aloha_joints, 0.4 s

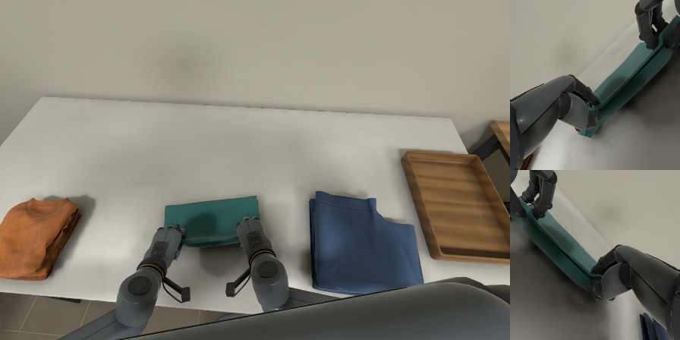R joints -5 31 -68 100 -55 -55 88, 369 -26 840, 33 -1 -95, 93 17 32, 1, tips 17 43 121, 25 61 125, 6 61 124, -13 55 121. L joints -8 56 -61 107 -57 -38 102, 377 168 841, 32 -1 -95, -92 24 -31, 2, tips 18 -42 121, 25 -61 125, 6 -61 125, -13 -55 121. Torso joints 808. Base. Head -9 56. Camera 120 -11 1550, 55 -9 -83, -16 -99 0
[-0.139, 0.983, -1.058, 1.865, -0.994, -0.671, 1.787, 0.02, 0.018, -0.042, 0.121, 0.025, -0.061, 0.125, 0.006, -0.061, 0.125, -0.013, -0.055, 0.121, -0.091, 0.534, -1.184, 1.741, -0.962, -0.957, 1.529, 0.01, 0.017, 0.043, 0.121, 0.025, 0.061, 0.125, 0.006, 0.061, 0.124, -0.013, 0.055, 0.121, 0.808, 0.000, 0.000, 0.000, -0.157, 0.979]

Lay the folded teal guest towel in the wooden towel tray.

[-0.139, 1.010, -1.050, 1.927, -0.939, -0.691, 1.735, 0.01, 0.021, -0.068, 0.108, 0.023, -0.040, 0.117, 0.006, -0.050, 0.120, -0.013, -0.054, 0.121, -0.095, 0.544, -1.173, 1.799, -0.930, -0.978, 1.475, 0.00, 0.021, 0.068, 0.108, 0.023, 0.040, 0.117, 0.006, 0.050, 0.120, -0.013, 0.054, 0.121, 0.808, 0.000, 0.000, 0.000, -0.156, 0.977]
